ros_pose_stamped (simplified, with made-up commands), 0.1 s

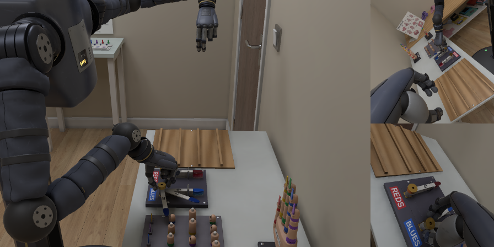R 327 -56 46, 0 -1 -100, 80 60 0, 25, tips 14 27 124, 24 67 126, 7 67 125, -9 41 57, -22 41 52. L 428 400 335, 0 0 -100, 0 100 0, 30, tips 15 -24 124, 24 -69 125, 7 -69 125, -10 -40 66, -21 -39 60. Camera 449 -951 699, -5 89 -45, 100 6 0
right_pose: {position: {x: 0.3268, y: -0.0561, z: 0.0456}, orientation: {x: 0.450, y: 0.893, z: -0.004, w: 0.002}}
right_gripper: {position: 0.0250}
right_thumb: {thumb_x: 0.0140, thumb_y: 0.0267, thumb_z: 0.1240}
right_index: {index_x: 0.0242, index_y: 0.0668, index_z: 0.1256}
right_middle: {middle_x: 0.0066, middle_y: 0.0668, middle_z: 0.1249}
right_ring: {ring_x: -0.0091, ring_y: 0.0412, ring_z: 0.0571}
right_little: {little_x: -0.0220, little_y: 0.0408, little_z: 0.0517}
left_pose: {position: {x: 0.4283, y: 0.3999, z: 0.3349}, orientation: {x: 0.002, y: -1.000, z: -0.002, w: 0.000}}
left_gripper: {position: 0.0299}
left_thumb: {thumb_x: 0.0151, thumb_y: -0.0243, thumb_z: 0.1244}
left_index: {index_x: 0.0239, index_y: -0.0691, index_z: 0.1254}
left_middle: {middle_x: 0.0067, middle_y: -0.0693, middle_z: 0.1253}
left_ring: {ring_x: -0.0099, ring_y: -0.0405, ring_z: 0.0658}
left_little: {little_x: -0.0214, little_y: -0.0386, little_z: 0.0598}

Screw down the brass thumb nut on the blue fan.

right_pose: {position: {x: 0.3272, y: -0.0559, z: 0.0464}, orientation: {x: 0.250, y: 0.968, z: -0.004, w: 0.000}}
right_gripper: {position: 0.0274}
right_thumb: {thumb_x: 0.0142, thumb_y: 0.0263, thumb_z: 0.1240}
right_index: {index_x: 0.0242, index_y: 0.0690, index_z: 0.1256}
right_middle: {middle_x: 0.0066, middle_y: 0.0671, middle_z: 0.1249}
right_ring: {ring_x: -0.0096, ring_y: 0.0402, ring_z: 0.0591}
right_little: {little_x: -0.0210, little_y: 0.0403, little_z: 0.0547}
left_pose: {position: {x: 0.4284, y: 0.4010, z: 0.3345}, orientation: {x: 0.002, y: -1.000, z: -0.002, w: 0.001}}
left_gripper: {position: 0.0296}
left_thumb: {thumb_x: 0.0153, thumb_y: -0.0244, thumb_z: 0.1244}
left_index: {index_x: 0.0239, index_y: -0.0690, index_z: 0.1254}
left_middle: {middle_x: 0.0067, middle_y: -0.0694, middle_z: 0.1253}
left_ring: {ring_x: -0.0100, ring_y: -0.0405, ring_z: 0.0655}
left_little: {little_x: -0.0211, little_y: -0.0386, little_z: 0.0599}
